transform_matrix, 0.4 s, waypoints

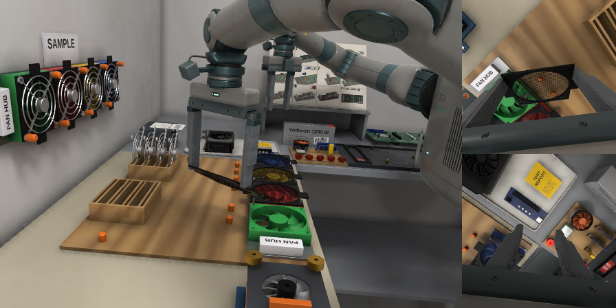R 464 -461 175, 0 0 -100, -87 -50 0, 56. L 608 115 138, 1 0 -100, 84 -54 1, 119. Base. Camera 555 778 385, 4 -95 -30, -100 -7 6
right matrix: 0.500 -0.866 0.002 0.464 -0.866 -0.500 0.005 -0.461 -0.003 -0.004 -1.000 0.175; gripper: 0.056
left matrix: 0.539 0.842 0.012 0.608 0.842 -0.539 -0.002 0.115 0.005 0.011 -1.000 0.138; gripper: 0.119
base: 0.000 0.000 0.000

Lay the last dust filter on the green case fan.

right matrix: 0.500 -0.866 0.002 0.464 -0.866 -0.500 0.004 -0.461 -0.003 -0.004 -1.000 0.176
left matrix: 0.179 0.981 -0.068 0.523 0.911 -0.192 -0.364 0.132 -0.370 0.003 -0.929 0.105; gripper: 0.109
